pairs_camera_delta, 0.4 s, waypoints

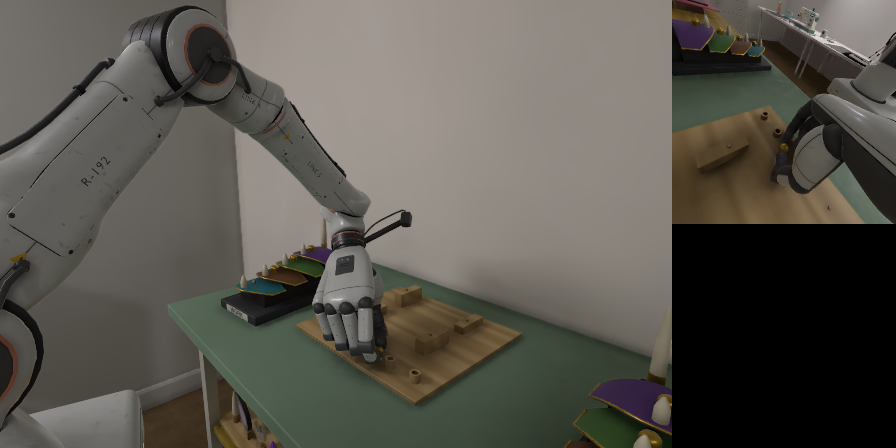R 74 227 673, 28 96 9, -27 17 -95, 11, tips 25 44 155, 25 90 157, 9 62 105, -14 57 94, -30 55 84. Camera 379, -1 -98 -22

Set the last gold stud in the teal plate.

grip=-10 thumb thumb_x=+0 thumb_y=+5 thumb_z=+0 index index_x=+1 index_y=-10 index_z=-1 middle middle_x=+0 middle_y=+0 middle_z=-1 ring ring_x=+0 ring_y=+0 ring_z=+0 little little_x=+0 little_y=+0 little_z=+0
